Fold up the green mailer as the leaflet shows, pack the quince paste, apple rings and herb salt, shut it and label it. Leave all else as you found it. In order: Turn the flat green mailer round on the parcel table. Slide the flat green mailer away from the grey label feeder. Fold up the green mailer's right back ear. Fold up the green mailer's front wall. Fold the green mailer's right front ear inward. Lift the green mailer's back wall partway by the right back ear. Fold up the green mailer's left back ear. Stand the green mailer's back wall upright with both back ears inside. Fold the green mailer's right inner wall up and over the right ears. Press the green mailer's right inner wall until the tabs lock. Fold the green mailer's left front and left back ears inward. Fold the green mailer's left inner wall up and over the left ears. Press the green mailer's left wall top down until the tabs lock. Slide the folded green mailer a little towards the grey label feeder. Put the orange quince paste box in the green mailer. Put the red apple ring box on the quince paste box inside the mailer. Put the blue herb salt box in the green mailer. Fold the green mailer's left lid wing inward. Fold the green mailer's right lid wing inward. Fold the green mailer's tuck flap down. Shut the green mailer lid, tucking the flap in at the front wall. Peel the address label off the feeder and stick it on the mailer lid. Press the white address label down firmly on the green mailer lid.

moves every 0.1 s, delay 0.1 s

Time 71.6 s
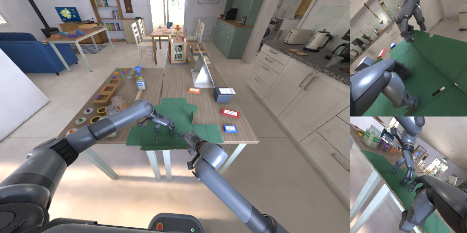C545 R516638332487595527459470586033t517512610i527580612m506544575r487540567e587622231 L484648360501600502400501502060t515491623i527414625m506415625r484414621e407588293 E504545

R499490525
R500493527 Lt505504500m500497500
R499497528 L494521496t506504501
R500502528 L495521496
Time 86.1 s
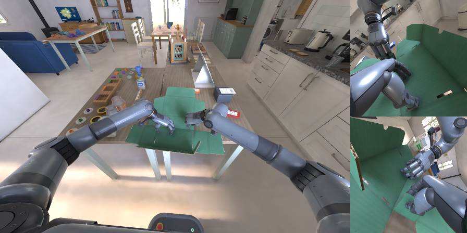C545 R527638365505592540401498517000t512542622i524555625m506554625r487556622e602593275 L484648360500600501400500502062t517492624i527415625m506414624r484414621e408588293 E504545

R498507510500495501500
R497507514500494501500 L499505500
R497506515500493500500 L498505500
R497506515500493500500 Lt499498500
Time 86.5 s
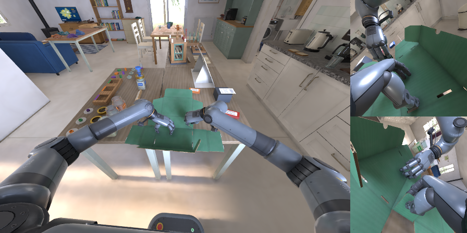C545 R526638370502592540400498509000t512542622i524555625m506555626r487556623e600591279 L484648360500600501400500502063t518494624i527414625m506414624r484414621e408588293 E504545

R497506513500494501500i498480490r501489495 Lt499497500
R498506509500496501500t507524489i499486494m500490495r501492497
Rt502507498i500496499m500497499r500498499
R499506503t500499500i500501500m500501500r500501500 Li500501500
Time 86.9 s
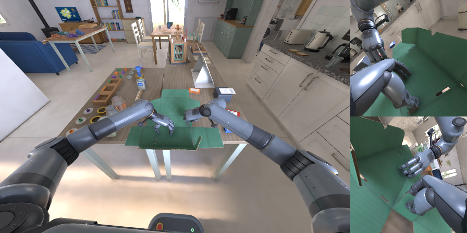C545 R525638373499592539400498504000t512541622i524555625m506555626r487557623e597590282 L484648360500600501400500502063t517493624i527414625m506414624r484414621e408588293 E504545

Rt500499500i500501500m500501500
Rt500499500i500502500m500502500r500501499
Rt501499500i500502500m500502500r500502499
R501502501t502495500i501506500m500507499r500503498 L500505500
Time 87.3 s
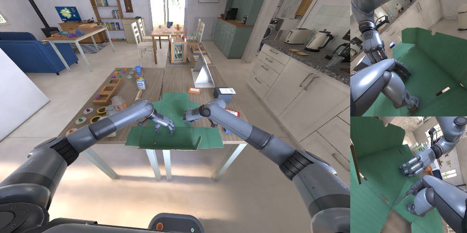C545 R525639373499592540400497503003t511538622i524557625m506557626r486560623e597591282 L484648359500600501400500502063t517493624i527414625m506414624r484414621e408588292 E504545

R501501501t505487501i501511500m500511499r499510498
Rt506483500i501512500m500512499r499513499 Lt500498500
Rt504489500r499509500
Rt501496500r500503500
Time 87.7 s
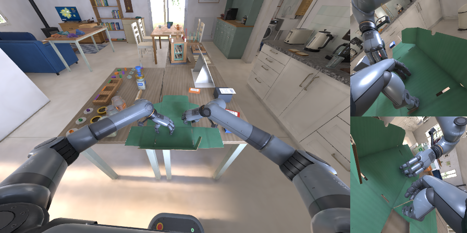C545 R525639373499592540400497503028t516524623i525568625m506569625r485570621e597591281 L484648360500600501400500502063t517494623i527414625m506414624r484414621e408588293 E504545

hold
R500498501t500498501i500503500m500503500r500502500
R500486500
R500474499t500497500i500503500m500503500r500503500
